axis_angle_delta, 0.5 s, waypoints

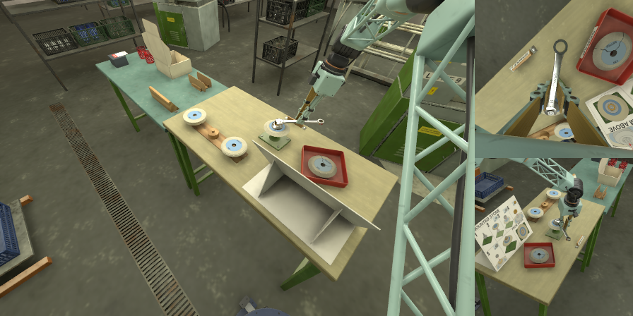R 761 573 144, -17 17 -97, -72 -69 0, 19. Camera 34 265 725, 45 45 -77, 71 -70 0

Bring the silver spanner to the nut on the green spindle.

position: -0.6 -0.5 0.1; rotation: 0.02 0.01 -1.00 4.4; gripper: 0.9
